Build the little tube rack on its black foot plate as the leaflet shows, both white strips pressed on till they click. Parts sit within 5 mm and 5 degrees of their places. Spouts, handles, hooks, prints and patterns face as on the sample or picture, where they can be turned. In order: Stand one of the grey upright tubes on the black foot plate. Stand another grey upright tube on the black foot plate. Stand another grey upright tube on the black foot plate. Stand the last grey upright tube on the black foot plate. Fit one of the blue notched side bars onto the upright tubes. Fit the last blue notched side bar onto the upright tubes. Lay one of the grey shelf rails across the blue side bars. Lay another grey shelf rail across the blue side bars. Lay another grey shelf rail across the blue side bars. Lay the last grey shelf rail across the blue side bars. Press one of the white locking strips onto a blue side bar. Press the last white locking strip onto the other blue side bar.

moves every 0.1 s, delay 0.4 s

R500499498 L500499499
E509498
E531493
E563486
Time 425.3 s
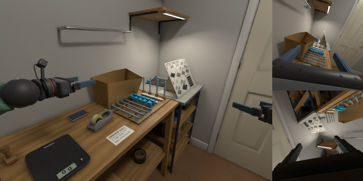C522 R606558355486518597401495487110e695572208 L445542382556507583583494445110e309558271 E510522

E597479
E625473
E641470
E645469
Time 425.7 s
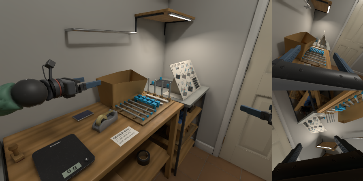C521 R614558348492518598400494493110e693573196 L455542385561507579579494440110e312559283 E514521

E633471
E611476
E577483
hold
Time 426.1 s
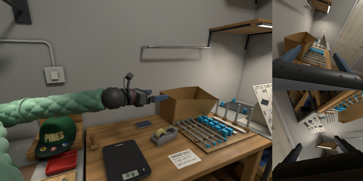C515 R659561275542518589410494543110e653575104 L540545386592507539539494408110e365561368 E543515

hold
hold
hold
hold
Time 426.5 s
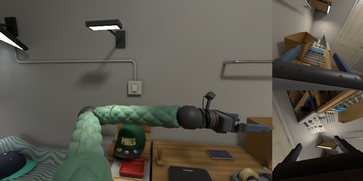C509 R665563201576518562438494578110e585578049 L606548353600507495495494400110e441564413 E569509

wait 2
E496502
E479508
E453519
E421531
E392542
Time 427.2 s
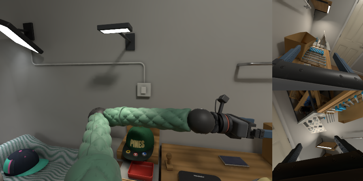C508 R664563194579518559441494580110e578578046 L611548348599507491491494401110e448564415 E571509

E366552
E347559
E336563
E335564
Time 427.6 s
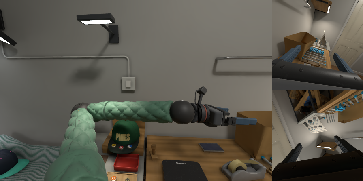C512 R667562220569518570429494570110e604577060 L591546364600507506507494400110e420563405 E563512

E340562
E354556
E376548
R501499499 E404537
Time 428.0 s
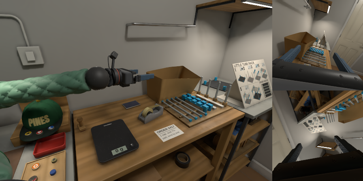C525 R641556316517518597402494518110e680571149 L496541391578507562562494422110e332557328 E528525

E436525
hold
hold
hold
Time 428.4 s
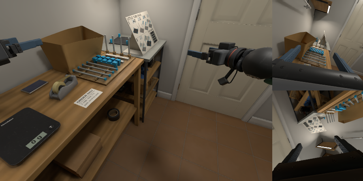C540 R558550384455518587411494455110e690565275 L397535357526507596597494475110e305551208 E491540

hold
hold
hold
hold
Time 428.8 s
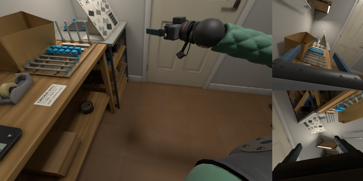C545 R523549394437518576423494437110e675563315 L372533333504507600600494496110e313549167 E478545

R501497499 L500497499
R501493499e498500502 L500493499e499497503
R501488499e499492501 L501487499e499490503
R501482498e499486501 L501481498e499484503
R501477498e498485503 L501477498e499482504
R502472499e497486504 L500473499e498482505
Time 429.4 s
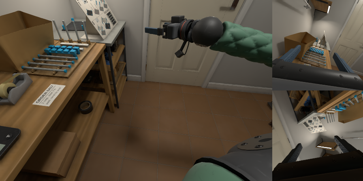C545 R522548394437518575423494437110e675564317 L371532332504507600600494497110e314549167 E478545

R501473499e497485504 L500473499e498482505
R501477499e498485503 L500476499e499482504
R501478499e498485502 L501477499e499481504
R501478499e498484502 L501478499e499481504
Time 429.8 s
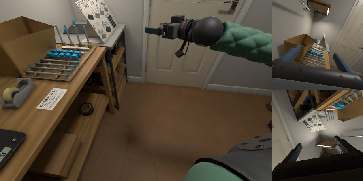C545 R522548394437518575423495437110e675564316 L371532332503507600600494497110e314550167 E478545

R501478499e498484502 L501478499e499481504
R501477499e498484502 L500478499e499481503
R501478499e498484502 L500477499e499481503
R501477499e498483502 L500476499e499480503
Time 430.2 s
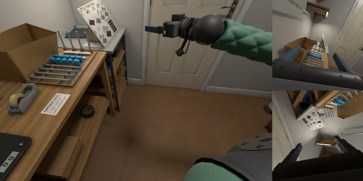C545 R522547394437518575423494437110e675565317 L371531332504507600600494497110e314551167 E478545

R502477498e498484502 L501477499e499480504
R502476498e498483502 L501476499e499479504
R501476499e498482502 L501476498e499479503
R501475499e498483503 L500475498e499480503
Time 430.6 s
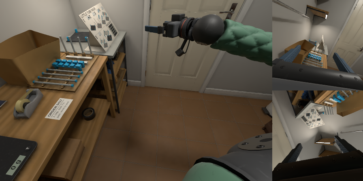C545 R522547394437518575423494437110e675565317 L371531332504507600600494497110e314551167 E478545

R501477499e498484503 L500477499e499481504
R501482498e499484502 L500481499e499481504
R501486499e499485501 L501485499e499482502
R502490499 L501490499e499489503
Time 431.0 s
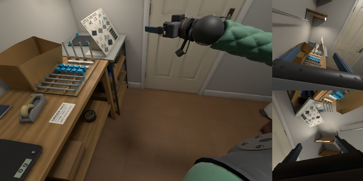C545 R522547394437518575423494437110e675565316 L371531332504507600600494497110e314550167 E478545

hold
hold
hold
hold
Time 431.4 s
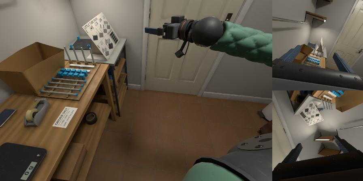C545 R522549394437518575423494436110e675564316 L371533332504507600600494497110e314550166 E478545

hold
B501499501
R501499498 B504495505
B508489511
B513483517
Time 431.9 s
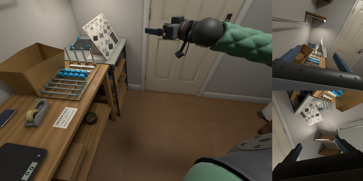C545 R522549394437518575423494437110e675562316 L371533332504507600600494497110e314549166 E478545

B518477523
B523471529
B527467534
L501498498 B531462539
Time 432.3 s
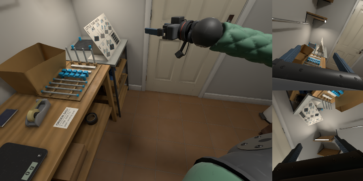C545 R522548394437518575423495437110e675563317 L371533333504507600600494497110e314549168 E478545

B534458543
B538454547
B542450552
B543449553
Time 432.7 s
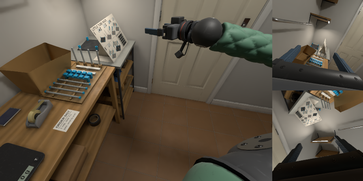C545 R522549395437518575423495437110e675563317 L371533333504507600600494497110e314550168 E478545

B545446556
B547444558
B548443560
B547444558
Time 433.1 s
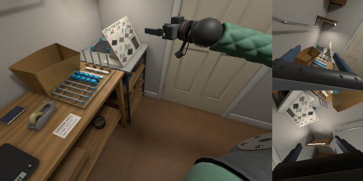C545 R522549395437518575423495437110e675564317 L371533333504507600600494497110e314549167 E478545

B546445558
B545446556
B544447555
B542450552
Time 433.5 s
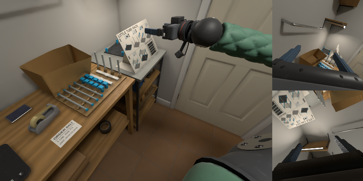C545 R522549394437518575423494437110e674563316 L371533333504507600600494497110e313549167 E478545

B540452550
B537455546
B533460542
B529465536
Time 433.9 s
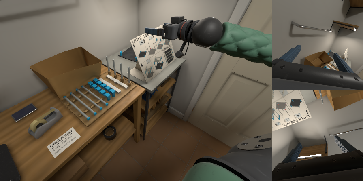C545 R522549394437518575423494437110e675563316 L371533332504507600600494497110e313549166 E478545

B525469532
B520475525
B516480520
B510487514
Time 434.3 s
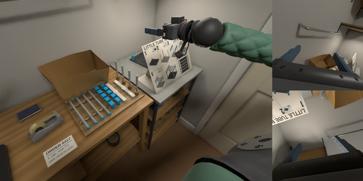C545 R522549394437518575423494437110e674563315 L371533332504507600600494497110e313549165 E478545

B505493508
hold
hold
hold
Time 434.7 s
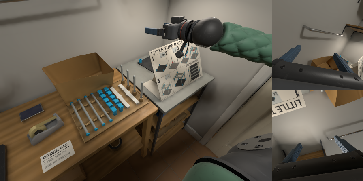C545 R522549394437518575423494437110e675562315 L371533332503507600600494497110e314549165 E478545

hold
hold
hold
hold
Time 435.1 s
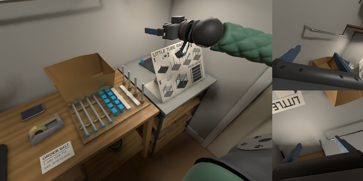C545 R522548394437518575423495436110e675562316 L371533332503507600600494497110e314549165 E478545

hold
hold
hold
hold
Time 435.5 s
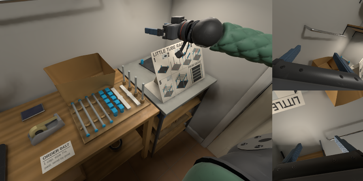C545 R522549394437518575423494437110e675563316 L371533332504507600600494497110e314549166 E478545

R501496499 L501496499
R501491499e498499503 L501491499e499495504
R502486498e499491502 L500486499e499488503
R502481498e499485501 L500481498e499483503
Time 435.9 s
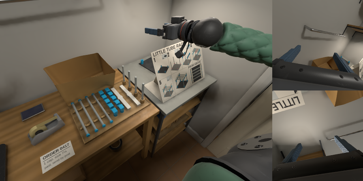C545 R522549394437518575423495437110e675563316 L371533332504507600600494497110e314549166 E478545

R501478498e498487503 L501478498e498484505
R501472499e497487505 L501472499e498483506
R501474499e497487504 L500474499e498482506
R501476499e498486503 L500476499e498481504
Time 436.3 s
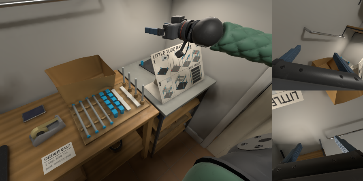C545 R522549394437518575423494437110e675564316 L371533332504507600600494497110e314550166 E478545

R502477498e498486503 L501477499e498482504
R502476498e498485503 L501475498e498481505
R501478499e498485503 L501477498e499481504
R501479499e498485503 L500479499e499482504
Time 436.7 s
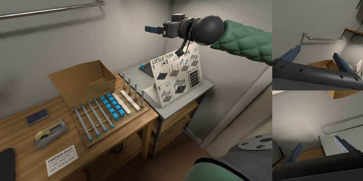C545 R522547394437518575423495437110e675564316 L371531332503507600600494497110e314550166 E478545

R501479499e498485503 L500479499e498482504
R502478498e498486503 L501478499e498482505
R502477498e498486503 L501477498e498481505
R502478498e498485503 L501478498e499481504
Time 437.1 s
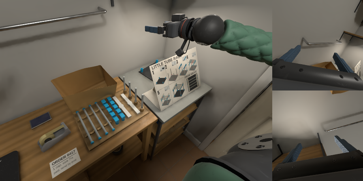C545 R522547394437518575423494437110e675564316 L371531332504507600600494497110e314550166 E478545

R501479499e498486503 L500479498e498482504
R501478499e497486504 L500477499e498483505
R501479499e497487503 L500478499e498483505
R502477498e498487503 L501478499e498482505
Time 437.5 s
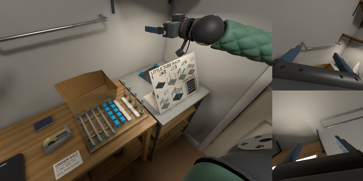C545 R522547394437518575423494437110e675564316 L371531332503507600600494497110e314550166 E478545

R502477498e498486503 L501478498e498482505
R502479498e498486503 L501478498e498482505
R501479498e498487503 L501479498e498483505
R501479499e497487504 L500478499e498483505
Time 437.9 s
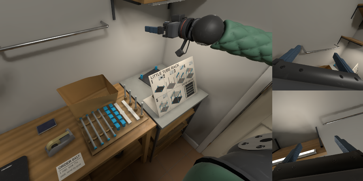C545 R522547394437518575423494437110e675564316 L371531332504507600600494497110e314550166 E478545

R502482499e498487502 L500481499e498483504
R502486499e499487501 L500486499e499483503
R502492498e498495502 L501492498e499490503
Re497503503
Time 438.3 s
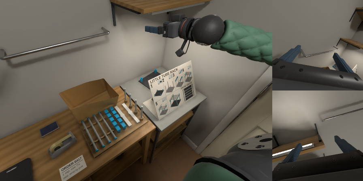C545 R522547394437518575423495436110e675564316 L371531332503507600600494497110e314550166 E478545

hold
hold
hold
hold
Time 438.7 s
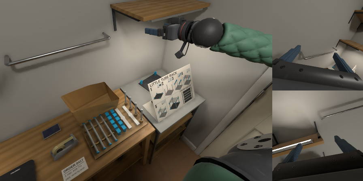C545 R522549394437518575423494437110e675562316 L371533332504507600600494497110e314549166 E478545

R501502497497501501460
R501507496493501502460
R500514495488502504460
R500519494483503506460
R499522492480504507464
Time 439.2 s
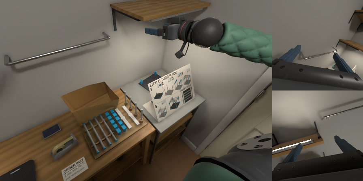C545 R522549394437518575423494437110e675562315 L371533332504507600600494497110e314549165 E478545

R500522492480504506500
R499523492480504506500
R499523491479504507500
R499523491479505507500
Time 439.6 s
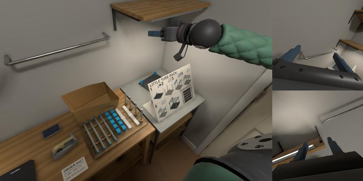C545 R522555393438527573422480441058e674566317 L371533332504507600600494497110e314549166 E478545

R499523491480505506500
R499523491480505506500
R499522492480505506500
R499522492480506506500e491522507
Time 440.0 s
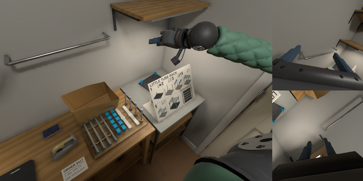C545 R521565389438542567422456456040e673571319 L371533332504507600600494497110e314549165 E478545

R499523491480506505500e491523507
R499523491480506505500
R498523491481507505500
R498523491481508504500
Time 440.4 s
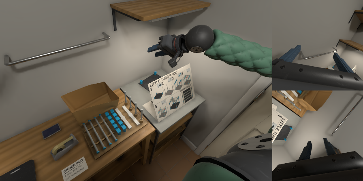C545 R520575386438555557424438477040e671575320 L371533332504507600600494497110e314549165 E478545

R499523491481509504500
R499523491481510503500
R499523491481511502500
R499524491481512502500
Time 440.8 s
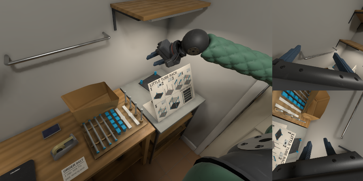C545 R519585383439565545429430504040e669582322 L371533332504507600600494497110e314549165 E478545

R499523491483513502500
R499524491484514502500
R499523492485515502500
R499524492485516502500e489524501
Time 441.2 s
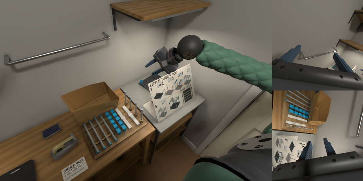C545 R518596380441573534435432534040e666588323 L371533332504507600600494497110e314549165 E478545

R499523492486517502500e489525500
R500524493487517501500e489524500
R499523493488517501500 L501499499
R499522493489519501500
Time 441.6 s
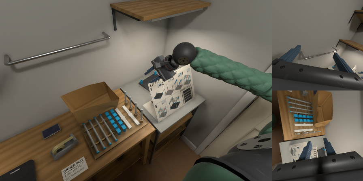C545 R517606376445579528447441562040e663595324 L371533332504507600600494497110e314549165 E478545

R499523493490520501500
R500522494491519502500
R499521494492519503500
R499522494493520503500
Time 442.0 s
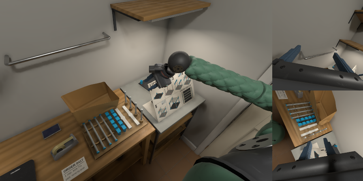C545 R516617374449583525467455583040e660604323 L371533332504507600600494497110e314549165 E478545

R499521494494520504500
R499521494494521505500
R499521494495521505500e489531485
R499520495496520505500e488532483
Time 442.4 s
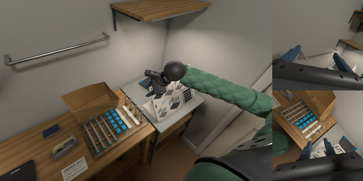C545 R515627371454585527494466594040e657613321 L371533332504507600600494497110e314549165 E478545

R499521495496520506500e487532481
R500520495496521506500
R500521495497521506500
R500520495498521507500
